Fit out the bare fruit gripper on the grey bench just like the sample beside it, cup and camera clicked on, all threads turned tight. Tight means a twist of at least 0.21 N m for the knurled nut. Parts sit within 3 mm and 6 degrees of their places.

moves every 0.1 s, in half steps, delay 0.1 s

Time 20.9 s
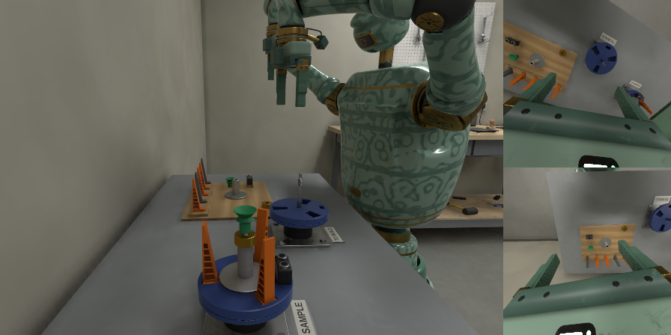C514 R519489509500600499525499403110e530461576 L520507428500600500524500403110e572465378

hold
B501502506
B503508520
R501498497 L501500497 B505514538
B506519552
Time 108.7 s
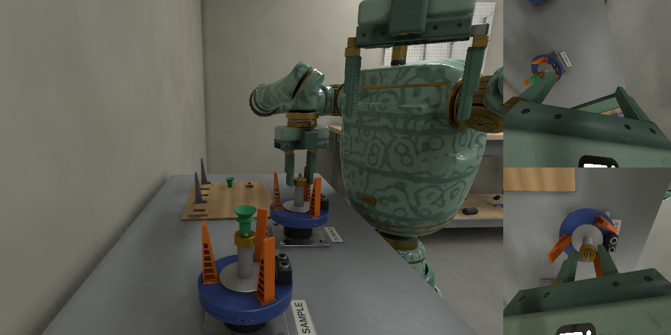C514 R525551412500600500587500549038e508505482 L543507341500600500582500443110e613472347

R500498500500386500500
R500498500500386500500
R501498502500386500500
R501498502500386500500
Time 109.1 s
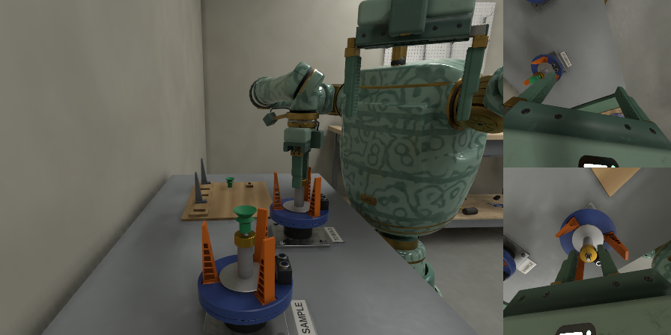C514 R525551412500600500523500597038e508500483 L543507341500600500582500443110e613472347

R501498502499386498500
R501498502499388498500e499490503
R501500502500388500500
R500498500500386500500
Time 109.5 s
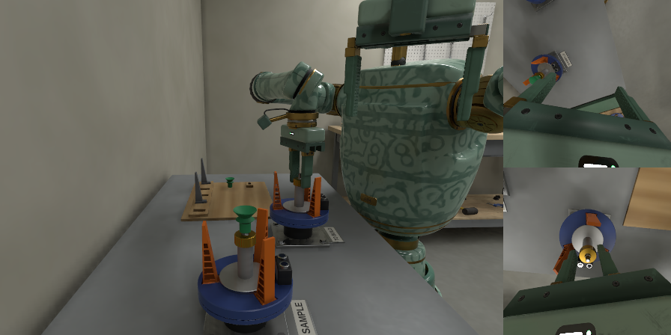C514 R525551412500600500444500583038e508496483 L543507341500600500582500443110e613472347

R500498500500386500500
R501498502499386498500
R501498502499386498500
R501500502499386498500
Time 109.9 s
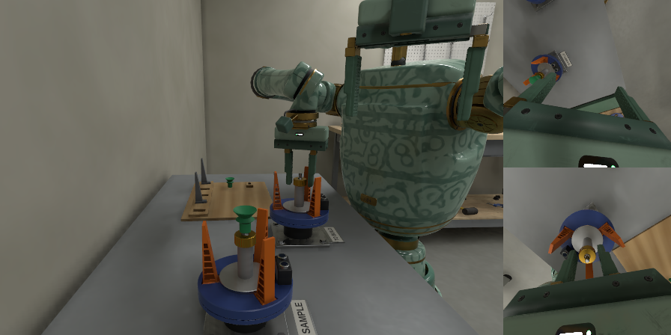C514 R525550412500600500400500505038e509492483 L543507341500600500582500443110e613472347

R501500502500386500500
R503498501498386501500
R501498502499386498500
R500498500499386498500
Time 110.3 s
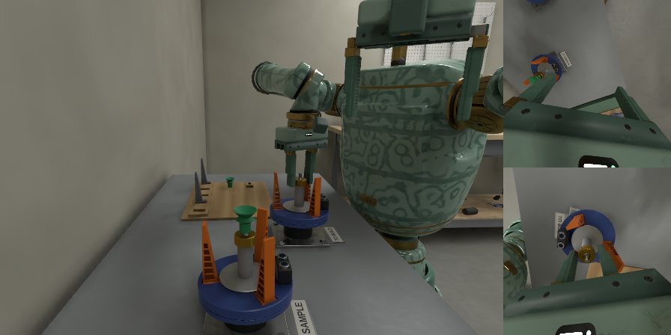C514 R525550413500600500422500437038e510489483 L543507341500600500582500443110e612472347

R500500500500386500500
R501500502500386500500
R501498502500386500500e502496499
R500498500499386498500
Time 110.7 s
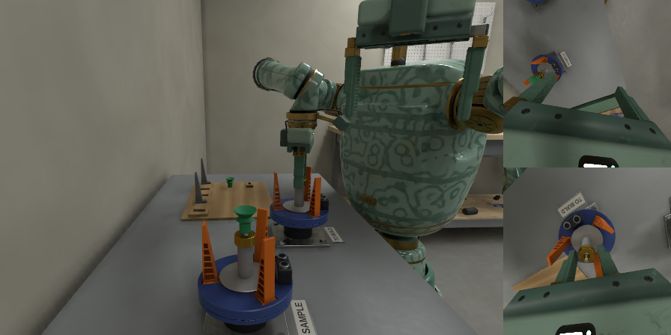C514 R525550412500600500494500400038e511487483 L543507341500600500582500443110e613472347

R500500500499394498500
R501500502500432500500
hold
hold
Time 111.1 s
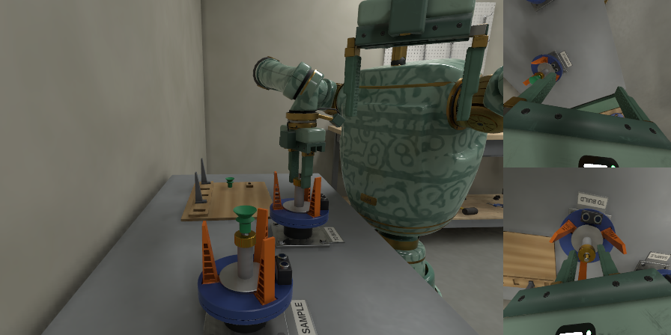C514 R525551413500600500543500410038e511486483 L543507341500600500582500443110e613472347

R500498500500500500500
R500498500500500500462
hold
hold
hold
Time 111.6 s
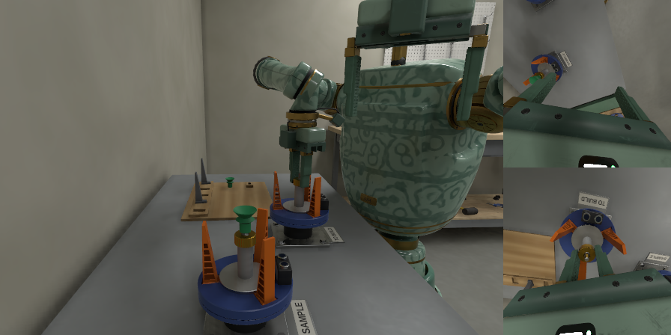C514 R525550413500600500543500410029e511486483 L543507341500600500582500443110e613472347

R503500501500518500500
R503500501500550500500
R503500501500580500500
R502500499500600500500
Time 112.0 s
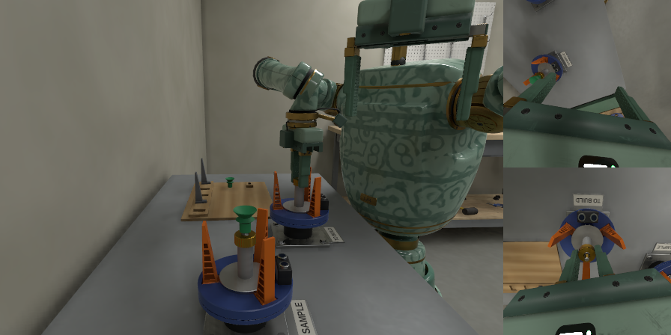C514 R525550413500600500512500401029e511486483 L543507341500600500582500443110e612472347

R502500499500610500500
R502500499501614502500
R502498499501612502500
R503498498500612500500e496516498
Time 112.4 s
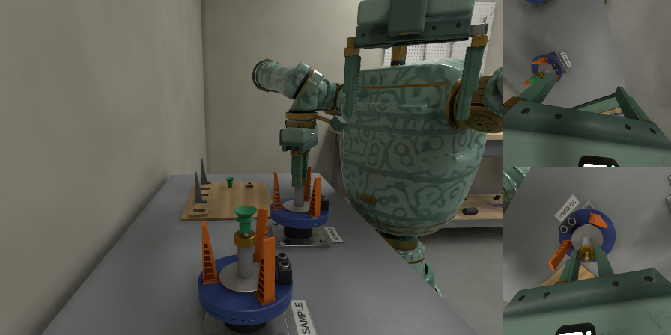C514 R525551413500600500438500422029e510488483 L543507341500600500582500443110e613472347

R502498496500614500500
R502498496500612500500
R501498497500612500500
R500498496500612500500
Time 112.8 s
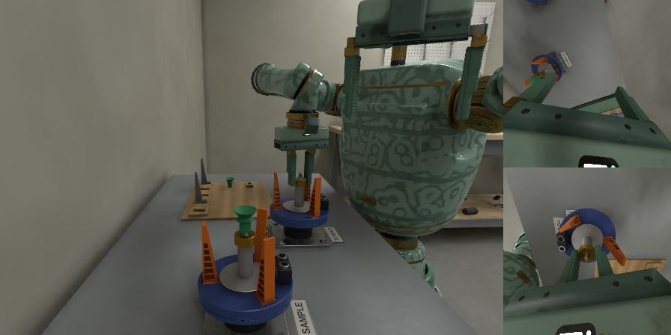C514 R525551413500600501400500501029e509491483 L543507341500600500582500443110e613472347

R500498496500614500500
R500498496498614501500
R500498496498614501500e496520500
R500498496499612503500
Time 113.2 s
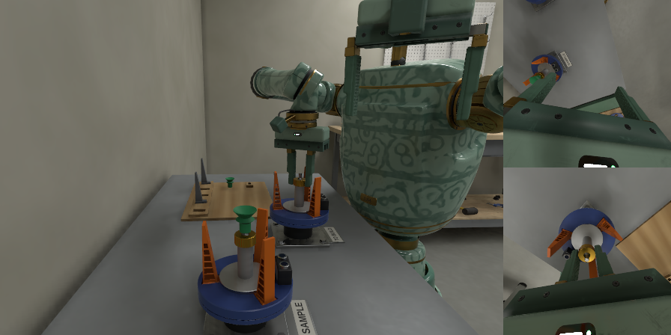C514 R525551413501600500425500566029e508494483 L543507341500600500582500443110e613472347

R498498497501612502500
R498498497501612502500
R498498497501614502500
R498498497499614503500e497528499
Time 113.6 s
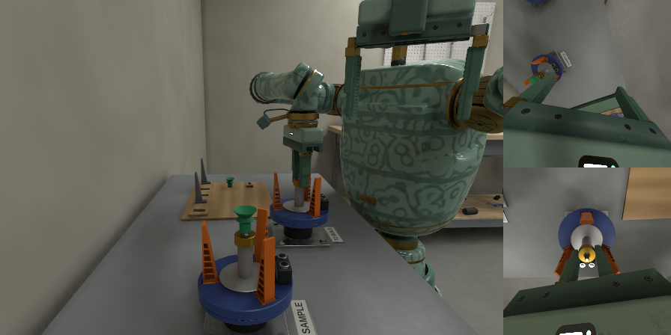C514 R525551413501600500495500600029e508498483 L543507341500600500582500443110e613472347

R499498498498616501500
R499498498500616500500
R499498498500616500500
R501498497501614502500
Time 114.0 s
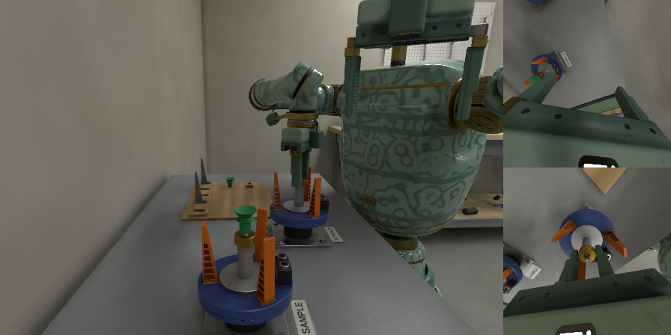C514 R525551413500600499569500573029e508503483 L543507341500600500582500443110e612472347

R499498498500616500500
R499500498500614500500
R498500501500604500500
R498500501500584500500
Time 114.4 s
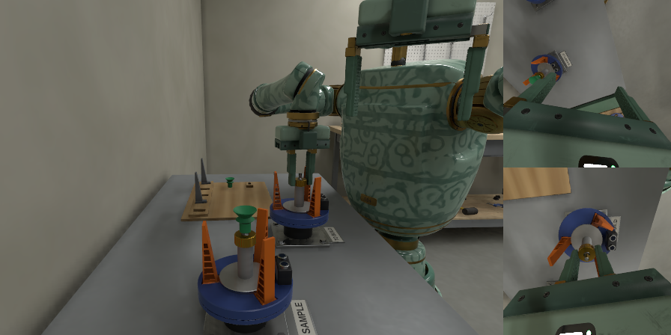C514 R525551413500600500600500495029e508508482 L543507341500600500582500443110e613472347

R500500500500556500500
hold
R500500500500508500500
hold
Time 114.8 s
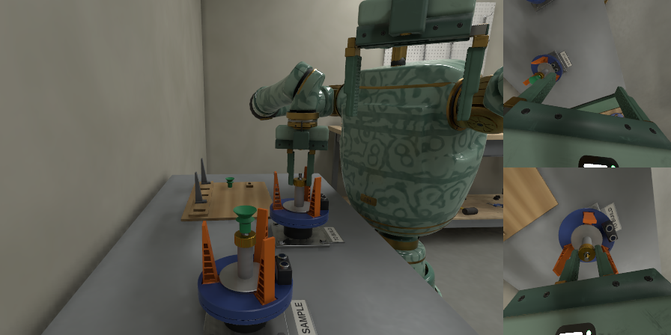C514 R525551412500600500598500479029e508509482 L543507341500600500582500443110e612472347

hold
R500500500500504500515
hold
hold
R503498501500500500500
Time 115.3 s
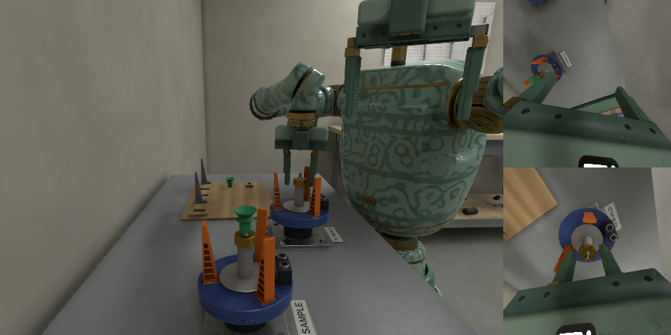C514 R525551412500600500598500478044e508509482 L543507341500600500582500443110e612472347

R501490502
R501476502
R499452503
R499426505500498500500
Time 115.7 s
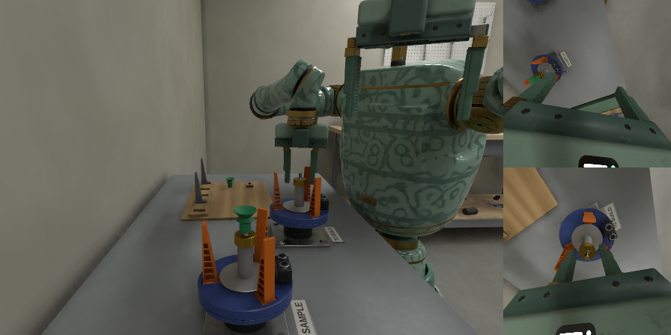C514 R525548412500600500598500478044e508506482 L543507341500600500582500443110e612472347

R488430526500496500504
R473462559500496500500
R458498584500496500500
R451520593500496500500
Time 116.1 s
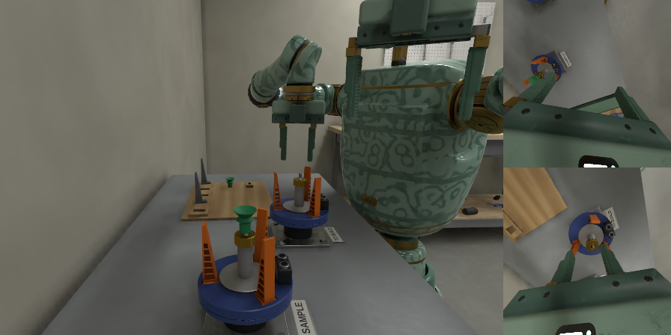C514 R521537420500600499598500480048e503500492 L543507341500600500582500443110e612472347

R452530595502496499500
R455534595502496499500
R453534596502496499500e479530600
R453534596503496501500
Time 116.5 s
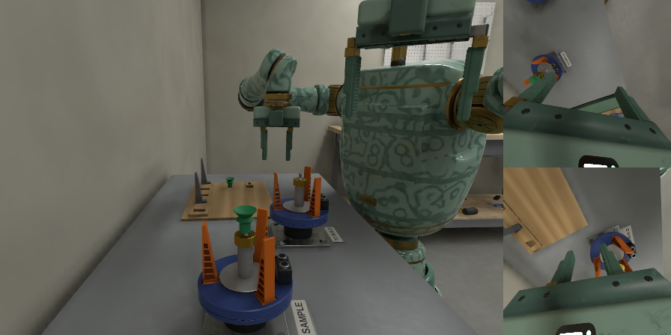C514 R511543440500600499599500483048e497506512 L543507341500600500582500443110e613472347

R453534596503496501500
R453534596502496499500
R453534596500496500500
R454532594500494500500
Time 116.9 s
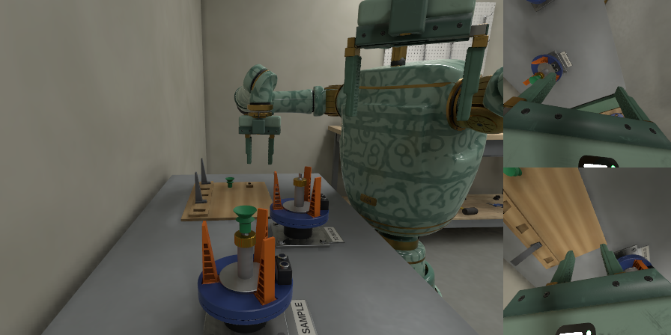C514 R501550460500600499599500486048e497510534 L543507341500600500582500443110e613472347

R454532594
R454532594503496501500
R454534594503496501500
R454532594500496500500
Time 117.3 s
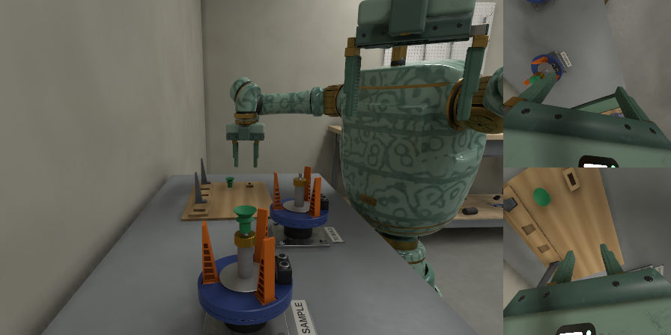C514 R491557479500600500599500490048e502512553 L543507341500600500582500443110e613472347

R455532591500496500500
R457530587501496502500
R465530570
R475534551500498500500
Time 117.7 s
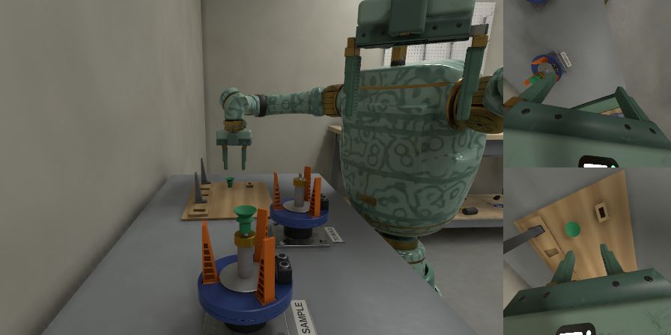C514 R481565499500600500600500493048e509513566 L543507341500600500582500443110e612472347

R485534530
R493526516
R499514505501500502500
hold
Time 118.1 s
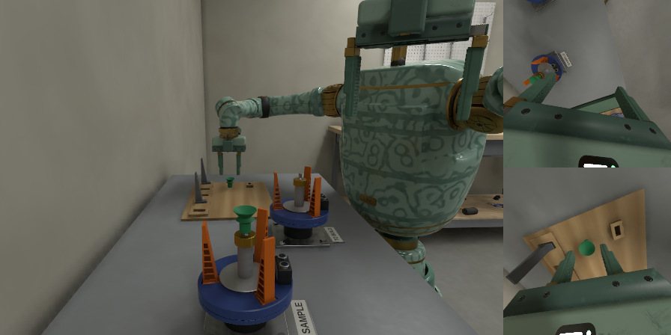C514 R479570504500600499600500494048e511515569 L543507341500600500582500443110e612472347

R502500499
hold
hold
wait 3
R502510499
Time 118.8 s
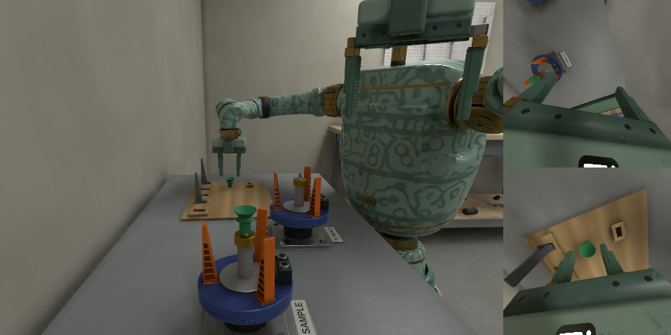C514 R479570504500600500600500494048e511515569 L543507341500600500582500443110e612472347

R501522497
R501532497
R502532499
R503526501
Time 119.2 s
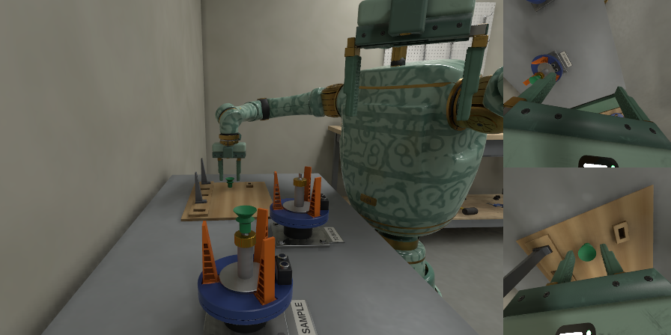C514 R479577503500600500600500494048e511517568 L543507341500600500582500443110e612472347

R500514500
R500506500
hold
hold
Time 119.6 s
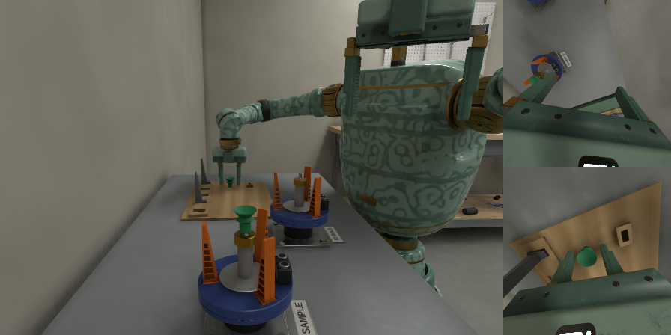C514 R479579503500600500600500494048e511518568 L543507341500600500582500443110e612472347

R501498502500500500460
R501498502500500500460
R500500500500500500467
hold
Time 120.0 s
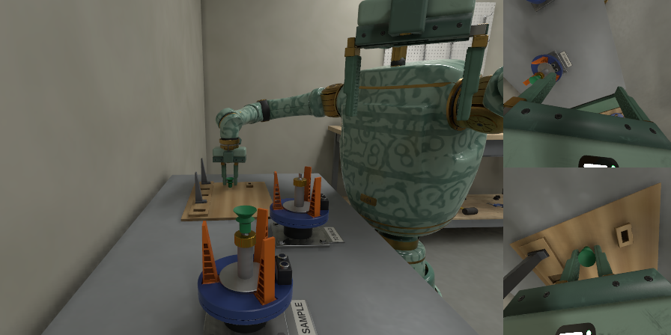C514 R479578503500600500600500494021e511518568 L543507341500600500582500443110e612472347

hold
hold
R500482500
R504464495
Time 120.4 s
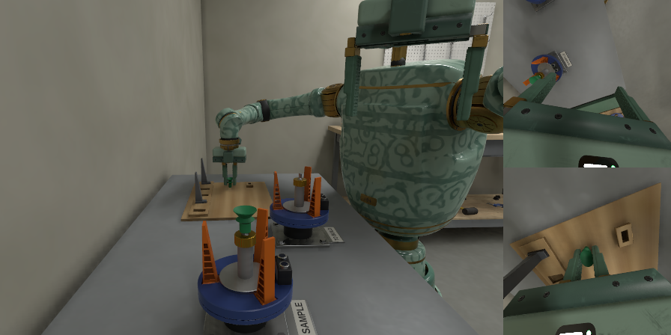C514 R479576503500600500600500494020e511518568 L543507341500600500582500443110e612472347

R516452472500498500500
R530448442500496500500
R541450421500496500500
R547452411500496500500
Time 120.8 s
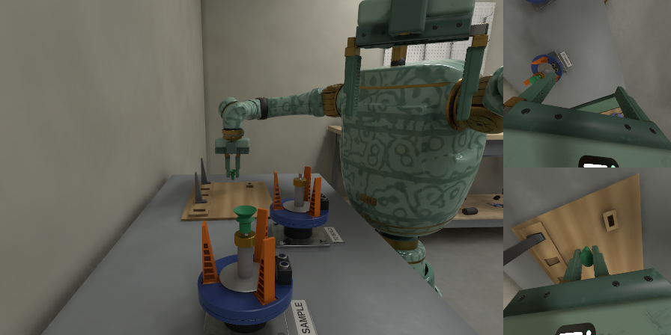C514 R485566490499600500600501496020e507516562 L543507341500600500582500443110e612472347

R549454407500494500500
R551454406e464482414
R549454407499496498500
R549454407499496498500
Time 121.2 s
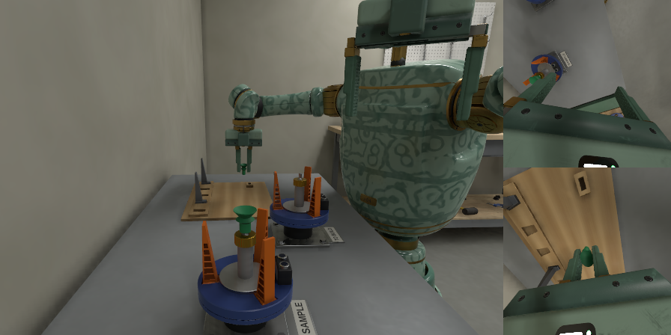C514 R495556471500600500600500499020e499512545 L543507341500600500582500443110e612472347

R549454407499494498500
R549454407500494500500
R548454405
R548454405498496501500
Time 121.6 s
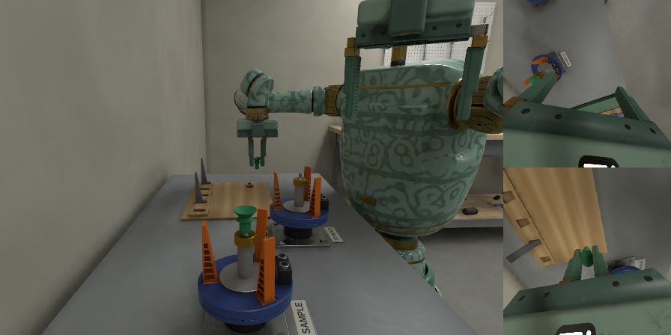C514 R505547451500600501600500502020e496507524 L543507341500600500582500443110e612472347

R549454407498494501500
R550454409
R549454407497496499500
R549454407497494499500
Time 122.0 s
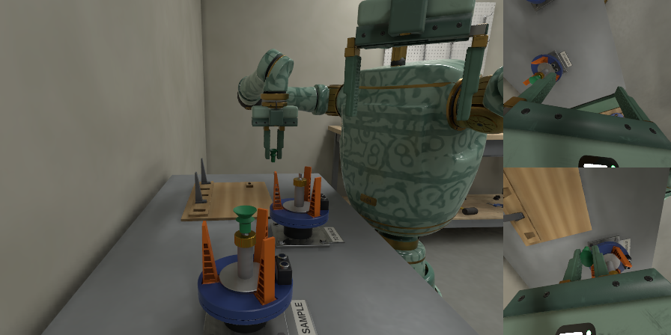C514 R514538434500600500600500505020e499501502 L543507341500600500582500443110e612472347

R547456411
R542460418498496501500
R536476432498496501500
R526494447498496501500
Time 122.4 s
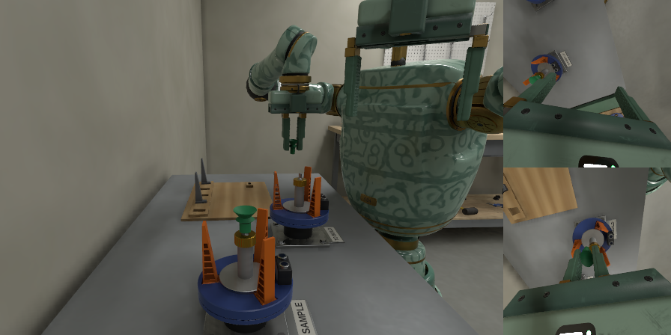C514 R523531416500600500600500509020e508494485 L543507341500600500582500443110e612472347

R515508470
R505514490
R500512500
hold
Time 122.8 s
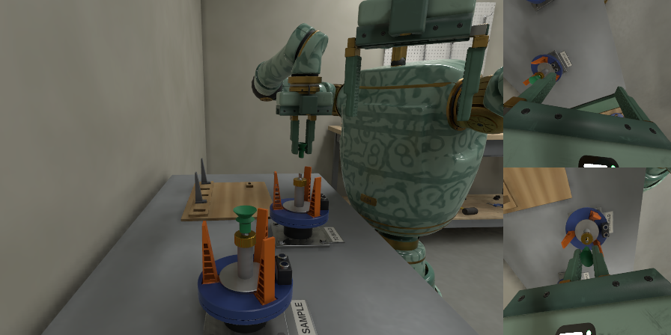C514 R525533412500600500600500510020e510495481 L543507341500600500582500443110e612472347

hold
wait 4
R501510502
R502524503
R502534503
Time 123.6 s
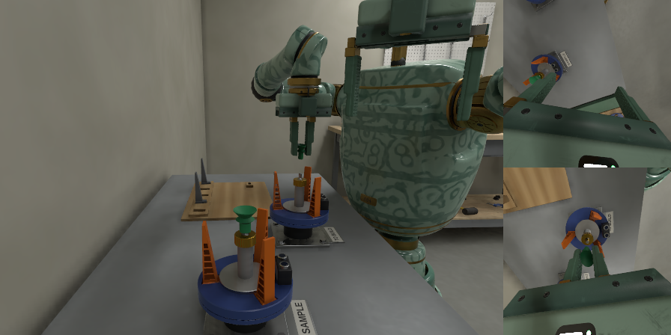C514 R525535412500600500600500510020e509497482 L543507341500600500582500443110e612472347

R504538502
R503532501
R501526502
R501520502
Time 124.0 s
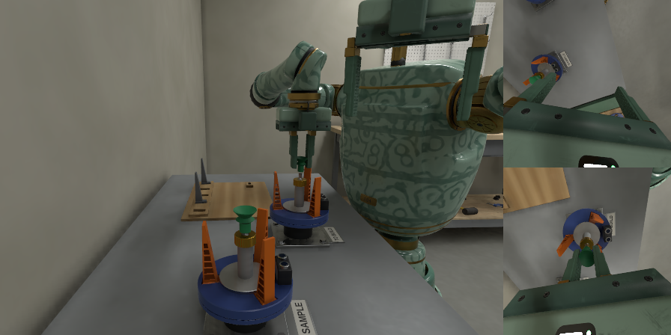C514 R525542413500600500600500510024e508501482 L543507341500600500582500443110e612472347

R501524502
R500522500
R500518500
R500520500
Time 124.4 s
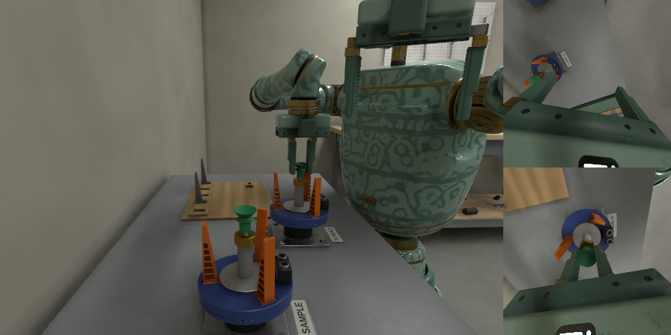C514 R525544413500600499600500510028e508503482 L543507341500600500582500443110e612472347

hold
hold
R500512500502500499500
R500504500
R500498500
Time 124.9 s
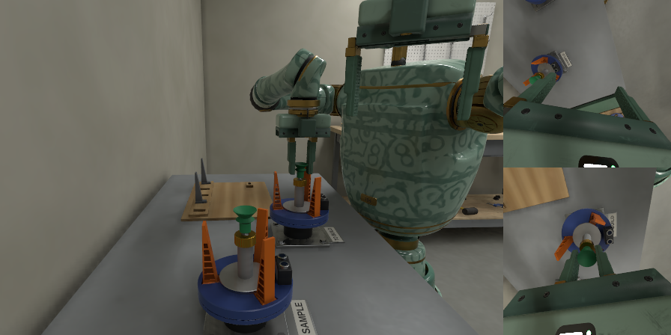C514 R525544413500600500600500510030e508503482 L543507341500600500582500443110e612472347

R500494500
hold
hold
R502494499499500503514
hold
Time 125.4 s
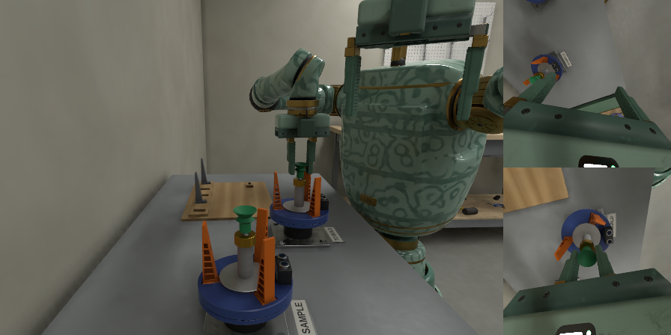C514 R525544413501600500600499509043e508503482 L543507341500600500582500443110e613472347

hold
R501498502
R499490503
R499476503
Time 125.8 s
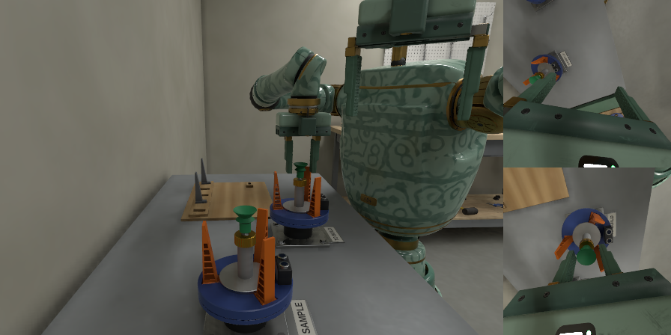C514 R525543413500600500600500510044e508502482 L543507341500600500582500443110e612472347

R506464517500496500536
R511458545500494500500
R516458572500492500500
R519462594502490499500
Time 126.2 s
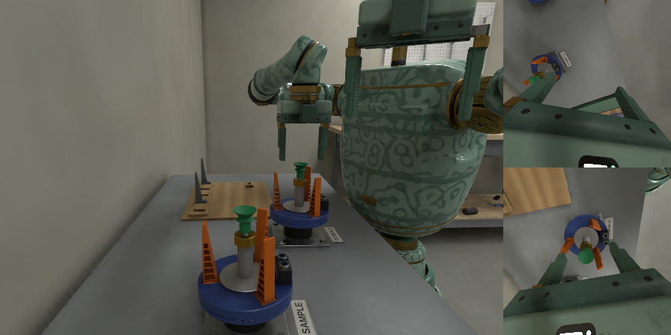C514 R527534423499600499599501514080e505497488 L543507341500600500582500443110e613472347

R523466603502490499500
R524466605502490499500
R523468603502490499500
R520470595502492499500e485496563
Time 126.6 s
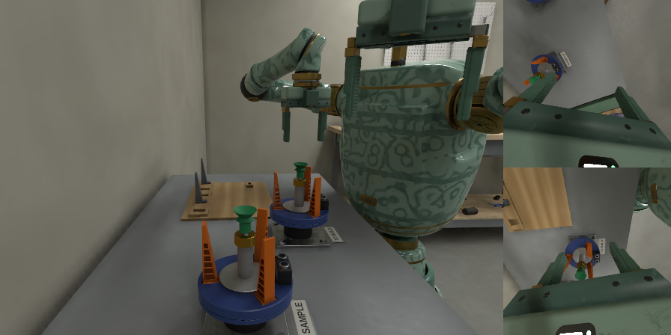C514 R532527444499600499598501521080e500494504 L543507341500600500582500443110e612472347

R519480582502492499500
R516498565502494499500
R511512545502496499500
R506516522502498499500
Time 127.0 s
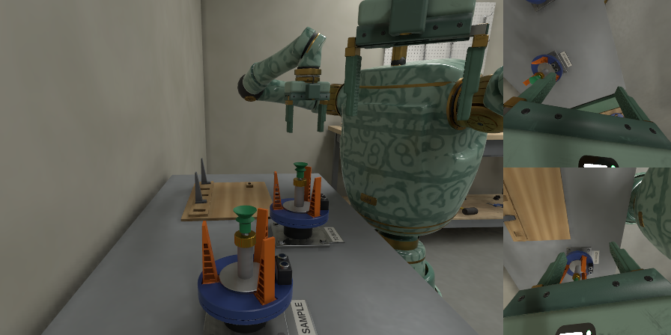C514 R535527456500600499597501525080e498496513 L543507341500600500582500443110e613472347

R501512506502498499500
R501506502
hold
hold
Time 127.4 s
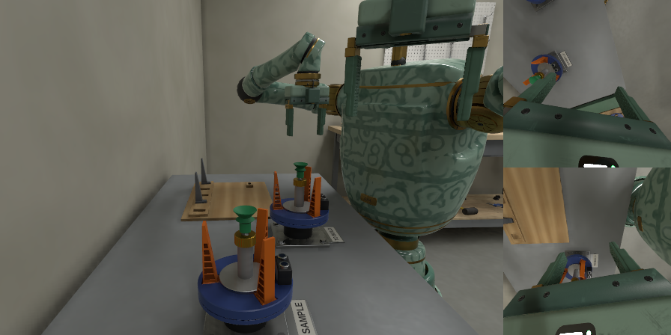C514 R535528456500600499597500526080e497497514 L543507341500600500582500443110e613472347

hold
hold
hold
hold
